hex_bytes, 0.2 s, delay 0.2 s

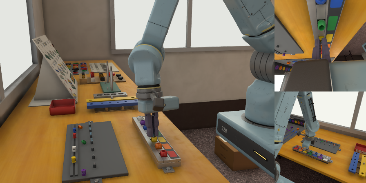R 36 278 673, 6 99 -15, 92 0 39, 4. Base. Camera 321, 0 24 97, 100 1 0

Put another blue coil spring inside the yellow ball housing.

800800800800800800BAD800800800
